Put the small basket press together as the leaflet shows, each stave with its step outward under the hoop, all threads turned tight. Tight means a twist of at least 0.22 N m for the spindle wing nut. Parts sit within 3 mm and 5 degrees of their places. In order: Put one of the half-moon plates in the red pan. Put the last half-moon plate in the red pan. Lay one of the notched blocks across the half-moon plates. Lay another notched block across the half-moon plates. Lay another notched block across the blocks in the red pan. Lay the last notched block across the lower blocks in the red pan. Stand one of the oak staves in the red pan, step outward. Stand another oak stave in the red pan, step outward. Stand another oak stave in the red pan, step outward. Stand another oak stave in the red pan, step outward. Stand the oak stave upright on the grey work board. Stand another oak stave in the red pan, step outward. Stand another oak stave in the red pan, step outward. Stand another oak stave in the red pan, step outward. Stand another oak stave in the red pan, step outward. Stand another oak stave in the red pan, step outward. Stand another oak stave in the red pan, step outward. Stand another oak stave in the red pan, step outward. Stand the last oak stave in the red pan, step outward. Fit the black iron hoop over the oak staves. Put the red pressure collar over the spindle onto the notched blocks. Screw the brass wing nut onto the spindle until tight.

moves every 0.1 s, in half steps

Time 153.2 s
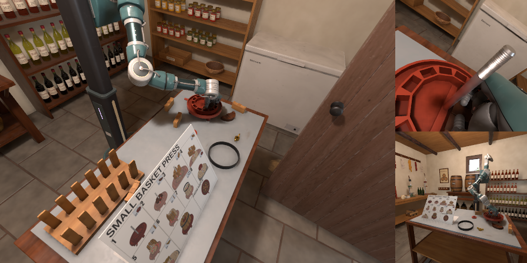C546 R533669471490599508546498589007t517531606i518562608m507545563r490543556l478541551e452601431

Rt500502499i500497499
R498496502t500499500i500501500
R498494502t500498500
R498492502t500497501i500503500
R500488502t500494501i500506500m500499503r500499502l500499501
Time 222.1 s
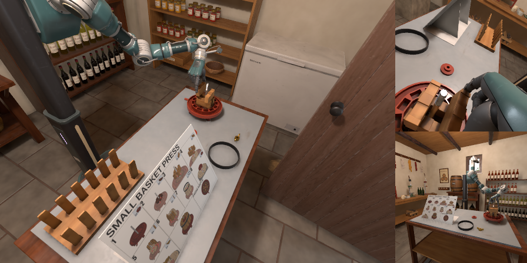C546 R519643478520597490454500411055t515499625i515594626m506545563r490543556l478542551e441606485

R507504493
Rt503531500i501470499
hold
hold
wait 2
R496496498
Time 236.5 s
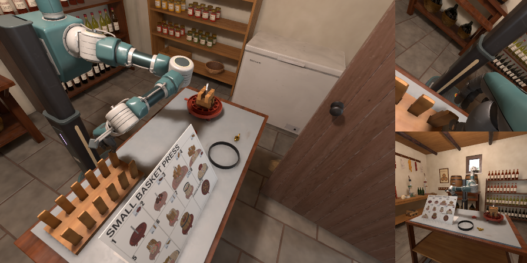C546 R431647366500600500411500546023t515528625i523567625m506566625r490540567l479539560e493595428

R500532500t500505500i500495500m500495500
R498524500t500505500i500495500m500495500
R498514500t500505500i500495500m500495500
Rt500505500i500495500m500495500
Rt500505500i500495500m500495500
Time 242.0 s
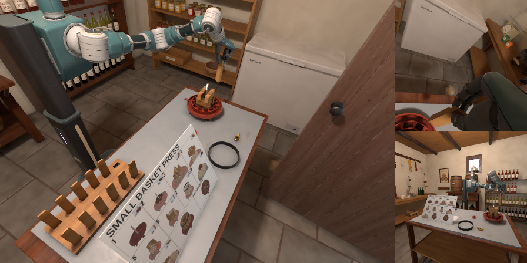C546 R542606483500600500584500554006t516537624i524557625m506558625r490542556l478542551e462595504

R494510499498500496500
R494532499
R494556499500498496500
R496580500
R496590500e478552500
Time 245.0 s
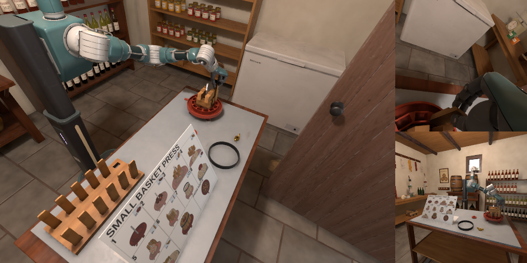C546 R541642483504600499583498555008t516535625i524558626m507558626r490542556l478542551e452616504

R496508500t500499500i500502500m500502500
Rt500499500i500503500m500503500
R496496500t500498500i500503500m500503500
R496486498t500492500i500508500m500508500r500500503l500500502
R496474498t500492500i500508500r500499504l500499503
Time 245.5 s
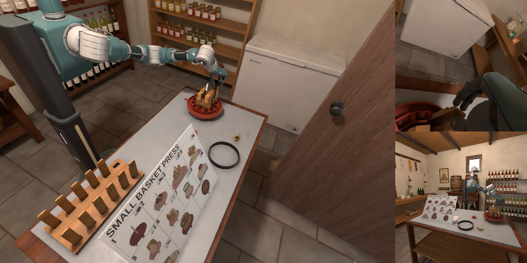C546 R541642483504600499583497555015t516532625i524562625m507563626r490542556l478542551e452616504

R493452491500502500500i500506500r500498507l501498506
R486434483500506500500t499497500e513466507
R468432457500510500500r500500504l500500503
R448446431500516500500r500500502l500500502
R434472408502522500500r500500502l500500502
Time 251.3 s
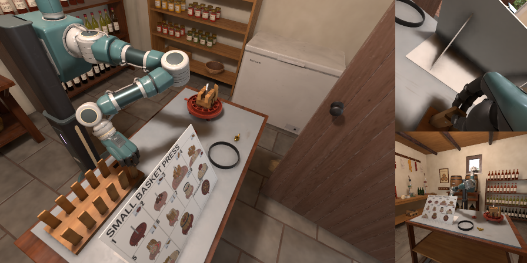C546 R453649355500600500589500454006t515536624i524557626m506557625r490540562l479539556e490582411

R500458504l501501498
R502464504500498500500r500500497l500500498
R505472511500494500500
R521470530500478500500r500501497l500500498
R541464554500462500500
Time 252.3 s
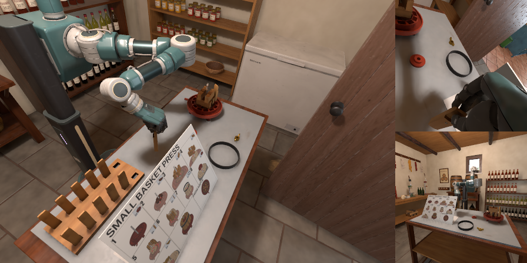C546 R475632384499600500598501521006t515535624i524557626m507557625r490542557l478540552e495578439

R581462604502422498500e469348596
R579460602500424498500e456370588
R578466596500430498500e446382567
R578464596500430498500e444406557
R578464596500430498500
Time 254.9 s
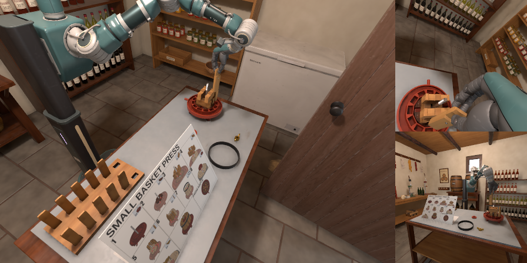C546 R536606460500600500446500584006t515535624i524557626m507557625r490543556l478541551e478537463

hold
R496510500500500502500
R498528500
R498562498500500502500
R498592498498500502500
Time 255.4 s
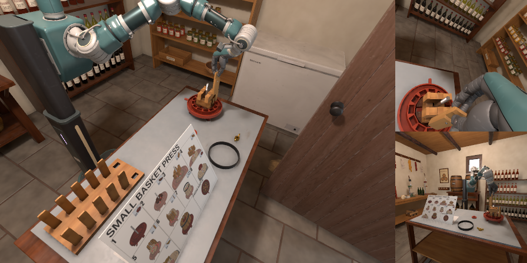C546 R536613460499600500446499584006t515535624i524557626m507557625r490543556l478541551e480541464

R496606498e530556499
R496602500500500500500e529554493
R496572500t503513496i498493497m499495498
R496540500
R496514500
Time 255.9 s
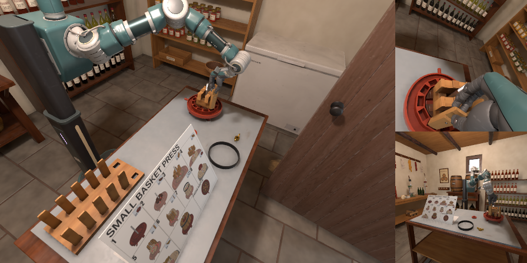C546 R536635460498600499446499584006t515535624i524557625m506557625r490543556l478541551e485552465

hold
hold
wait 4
R496496500
hold
hold
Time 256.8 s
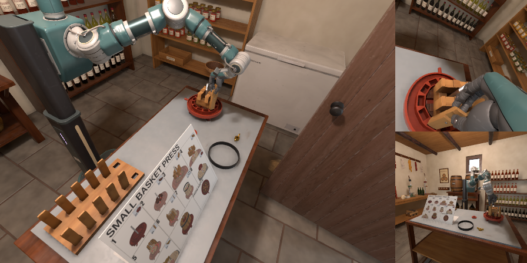C546 R536635460498600499446499584006t515536624i524557625m506557625r490543556l478541551e485552465

Rt501513496
R498500502
R500504504
hold
R498504500
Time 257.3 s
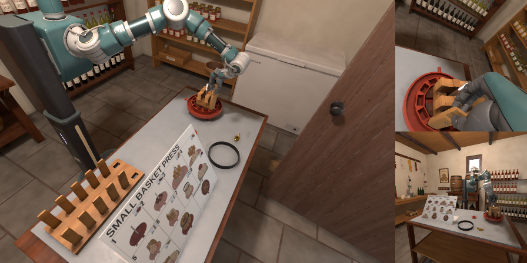C546 R537636460498600499446499584006t514536624i524557625m506557625r490543556l478541551e485553465

R496504500
R496504500
R496506500
R498510500
R498508500
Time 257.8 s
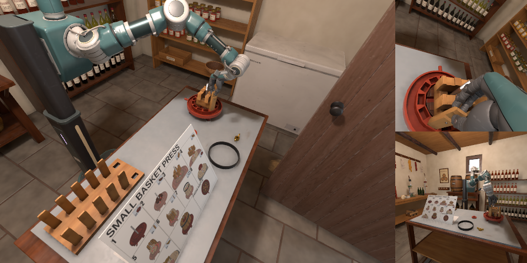C546 R537639460498600500446499584006t514536624i524557625m506557625r490543556l478541551e486554465

hold
hold
hold
R494510499502498498500t501506498i499496499m500497499
R492522497502496498500t501500500i500499500m500499500
R492520497t500499500i500501500m500501500
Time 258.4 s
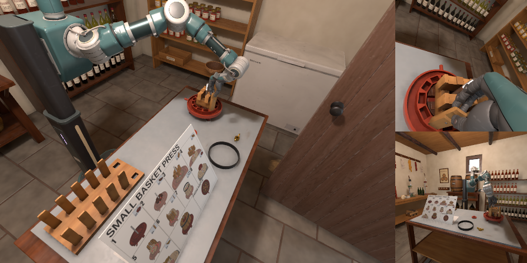C546 R536641460499600500445499584008t515535624i524557626m506557626r490543556l478541551e486556465

R496508500500498498500t500499500i500502500m500502500
Rt500498500i500503500m500503500
R496494500t500498500i500503500m500503500
R496486500t500492500i500508500m500509500r500500503l500500502
R496476498i500508500r500499504l500499503
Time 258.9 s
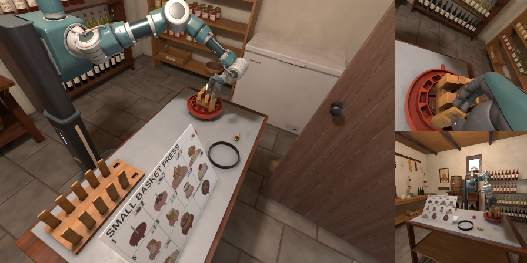C546 R536642460500600500444499583016t515531625i524562626m506562626r490543557l478541551e486555465

R494460495500502500500r500498507l501498506
R487448489500508500500l500499503
R469462467500522500500r500500503e487458489
R451484443500536500500r500500502l500500502
R435500420500550500500r500500502
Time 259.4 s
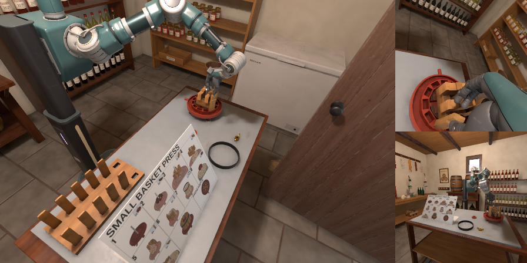C546 R533633455500600500454499589028t514525624i524568626m506568626r490541563l478540556e482545464

R424508405500562500500
R417510400500566502500r500500502l501500502
R415510398500566502500
R417508398500566500500e500482454
R417508398498566500500e505488448
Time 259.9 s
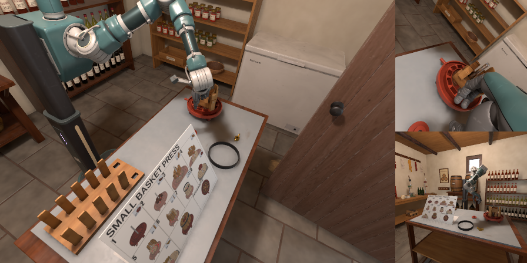C546 R511635427500600501516499599028t514525624i524568626m506568626r490541566l479539559e480537456

R417508400500566502500
R417508400500566502500
R417508400498566500500
R417508398498566500500
R417508398500566502500
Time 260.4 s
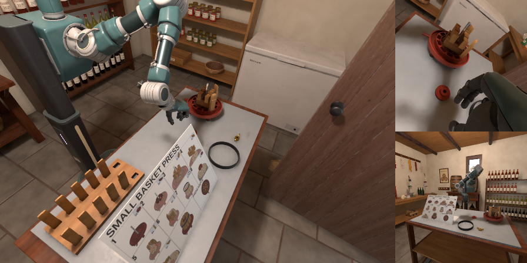C546 R490637399501600501571499571028t514525624i524568626m506568626r490541566l479539559e483539440

R419510398500566502500
R419510400498566502500
R417508400498566502500
R417508400500566500500
R419510400500566500500
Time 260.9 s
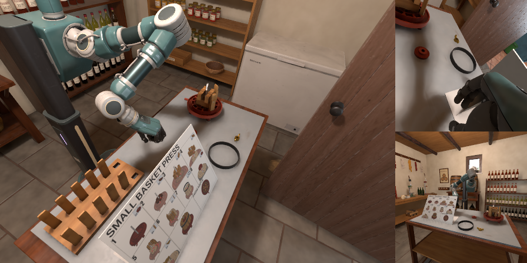C546 R469639372501600501599499517028t514525624i524568626m506568626r490541566l479539559e487553418

R419510400498566502500
R421508402498566502500
R426512411498560502500
R437518424500552500500
R460518450500536500500
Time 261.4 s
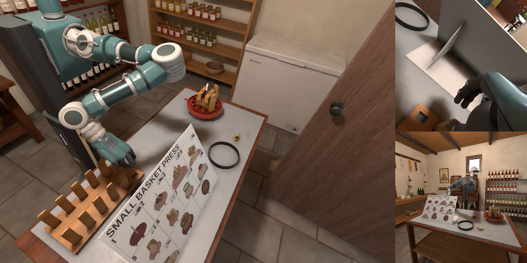C546 R449643347500600500592500462028t514525624i524568626m506568626r490541566l479539559e485574400

R480516476498518500500
R495508493
hold
hold
hold
hold
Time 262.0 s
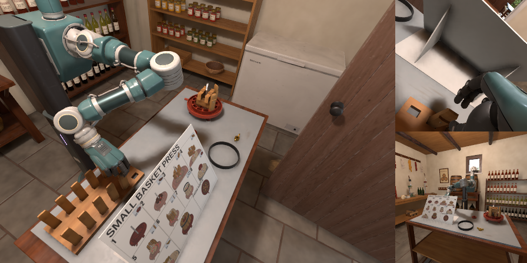C546 R447645343500600500589500454028t514525624i524568626m506568626r490541566l479539559e484578398

R500500504
R501500506
R501500506500502500500
hold
R498498502500500500500
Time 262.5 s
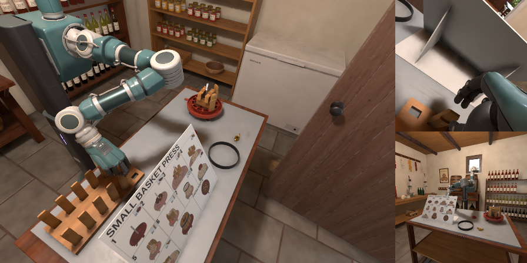C546 R447645344500600500589500454028t514525624i524568626m506568626r490541566l479539559e484577398

hold
R498504502t501505500i500494500m500494500
R500516502
R500524500t500505500i500494500m500494500
R498526500t500504500i500494500m500494499
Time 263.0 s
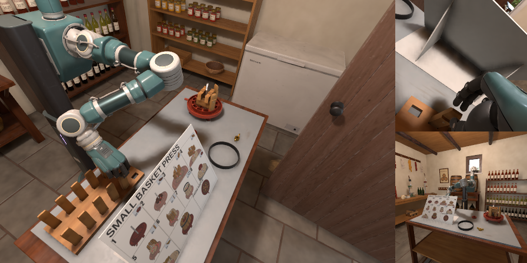C546 R447648343500600500589500454017t515530624i524562626m506562626r490541566l479539559e484578398

R498522502t500504500i500494500m500494500
R500516502t500504500i500494500m500494500
R500508502t500505500i500494500m500495500
Rt500500499m500499500
R498500504t500506498i499497498m500498498r500500499
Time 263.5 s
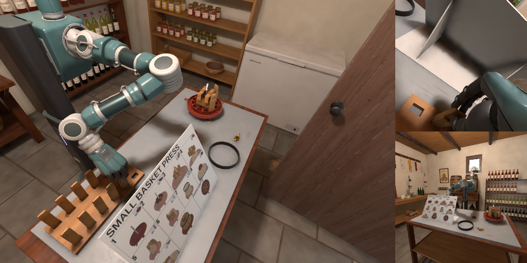C546 R447652343500600500589500454008t515532625i524555626m506556626r490541566l479539559e484579397

Rt501511496i499496497m500496497r500500497l500500498
R498494502t502515496i499495498m500494497
R498484502i499494498r500500497l501500497
R500472502r500500497
R500460502t501512496i498493497r500500497l501501498
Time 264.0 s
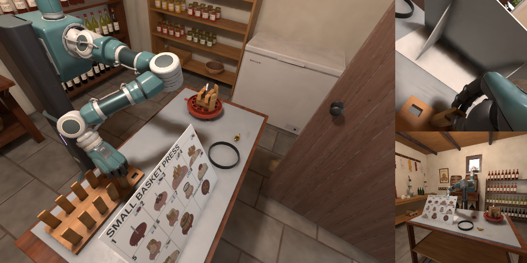C546 R447648343500600500589500454006t515534624i524556626m507556625r490541562l479540556e484579397

R500458504r500500497l500500498
R499468506500502500500
R509474515500512500500t502512496r500500497l500500498
R519472530500530500500
R532470547500548500500e512376585
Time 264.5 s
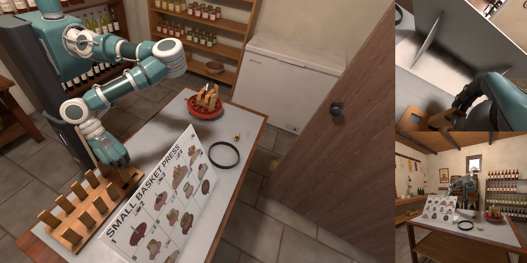C546 R449640346500600500583500445006t515534624i524555625m507556625r490540559l479540553e486569404

R543472560500560500500r500501498l500501498e503356617
R546476567500568502500
R548478569500570502500
R548478571500570502500r499501499l500501499
R548478569500572502500
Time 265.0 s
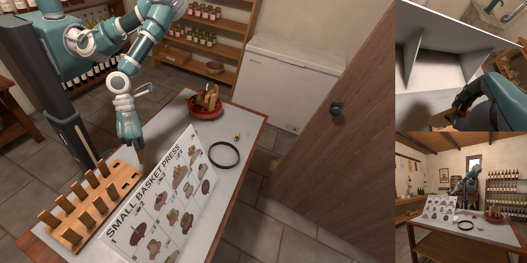C546 R462634365500600500531500405006t515534624i524555625m507556625r490542556l478542551e482537439

R546478567500570502500
R546478563500568502500
R547478561500568502500e412412498
R547478561500570500500e435440482
R548480567502572500500e466468481
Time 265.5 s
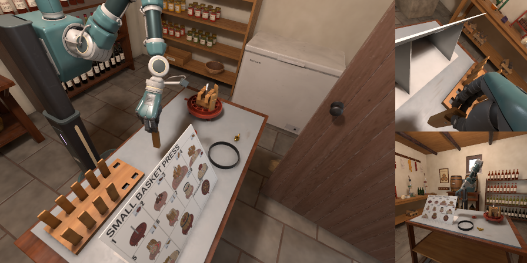C546 R474628382500600499467499405006t515534624i524555625m507556625r490542556l478542551e461515451

R550480567500572500500e489490485
R550480567502570500500
R550480567502570500500
R548480567502572500500
R548482567502572500500
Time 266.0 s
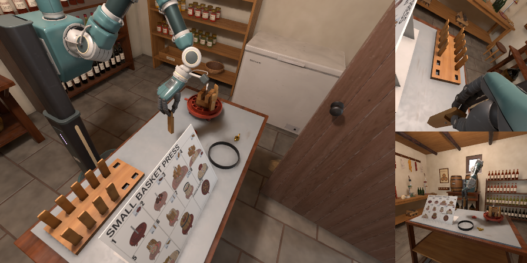C546 R487623400499600499416499445006t515534624i524556625m507556625r490542556l478542551e461515452

R548482565504572500500
R548482563504570498500e533526487
R548482563502570498500e531526487
R548480563502572498500e529526489
R548480563502572500500e527526490
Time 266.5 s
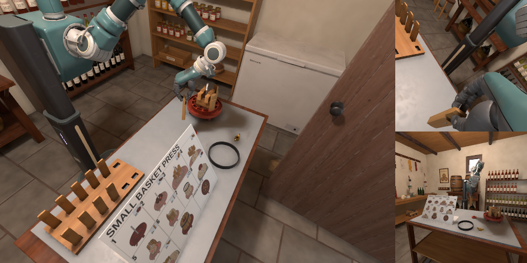C546 R499618417499600500400499500006t515534624i524556625m507556625r490542556l478542551e468521452

R548480563502572500500e525522490
R547482561500572498500e521520492
R547482561500572498500e514516495
R547480561502572498500e512514499
R548480563502572498500e508508503
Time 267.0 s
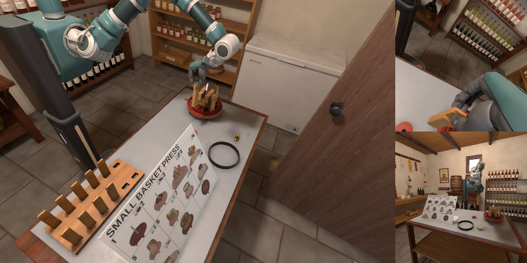C546 R513612436499600500425499566006t515534624i524556625m507556625r490542556l478542551e471524453

R548480563500572498500e503504508
R548480563500574498500e499502514
R549480561500572498500e494500520
R547482557500570498500e492498523
R540484548500560498500
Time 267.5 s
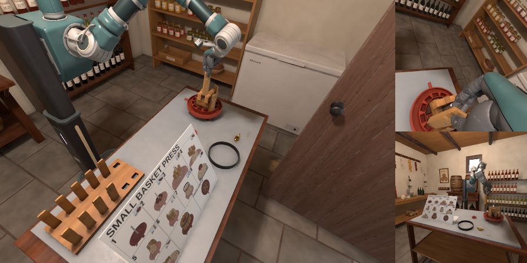C546 R524607452499600500473500596006t515534624i524556625m507556625r490542556l478542551e468524459

R529488533500544496500
R516494518500526496500
R506498505500512498500
hold
Rt503512496i499494498m499493497r500501499
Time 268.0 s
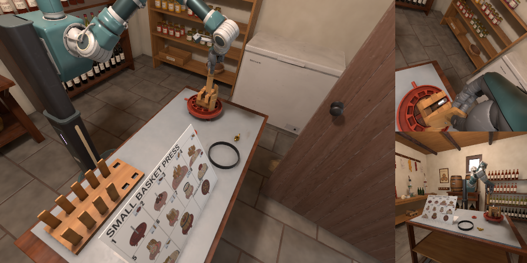C546 R529606458500600500495500600006t515534624i524556625m507556625r490542556l478542551e466523462

hold
hold
hold
R494498495
hold
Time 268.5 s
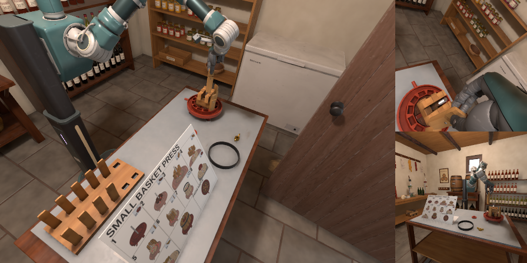C546 R528606457500600500495500600006t516534624i524556626m506555625r490543556l478542551e466523462

hold
hold
R498502500500498500500
R498508502500496500500
R496528504500494498500
R496550504498494498500
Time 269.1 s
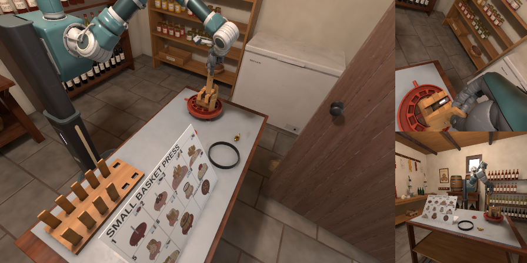C546 R528609457500600500493500600006t516534624i524556626m506555625r490543556l478542551e468524462

R498576502
R498592500
R498592498
R496580498
R494554499t501512496m500495497e526530484
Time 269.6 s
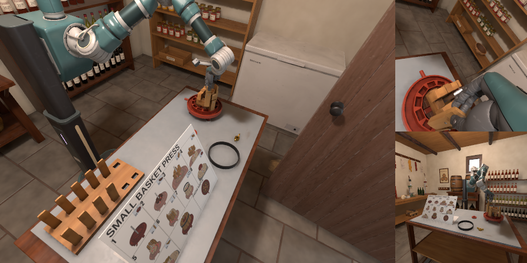C546 R529631458500600499491501600006t516534624i524556626m506555625r490543556l478542551e476534462

R494530499
R496510500
hold
hold
hold
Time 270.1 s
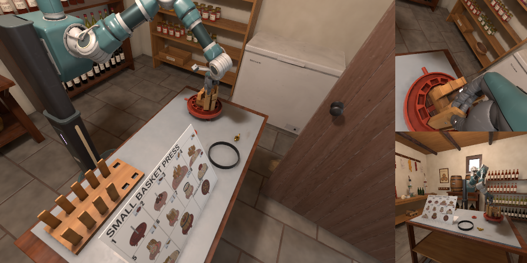C546 R528636458501600499491501600006t516535624i524556626m507556625r490543556l478542551e477536461

R496502500
R496506500
R496506500
R498506500
R498508498
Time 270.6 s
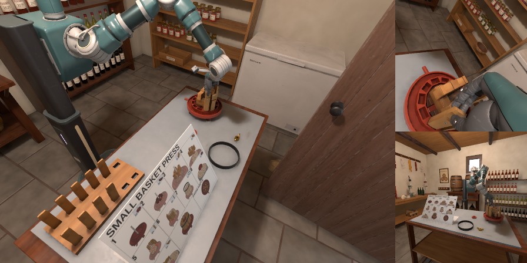C546 R528637458501600499491501600006t516535624i524556626m507556625r490543556l478542551e478536461

R496510498
R496506500
hold
hold
hold
R498510500t500506498i499496499m499497499
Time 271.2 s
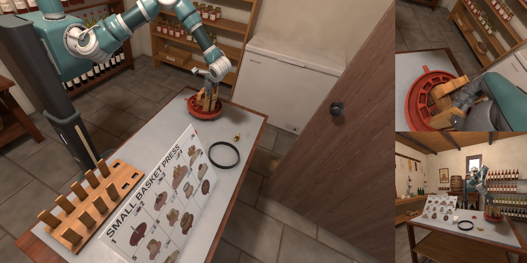C546 R528639458501600499491501600006t516534624i524556626m507556625r490543556l478542551e479537461

R498522500500502502500t500499500i500499500m500499500
R498520500500504502500i500501500m500501500
R498508500t500499500i500502500m500502500
Rt500499500i500503500m500503500
R496494498t500498500i500503500m500503500
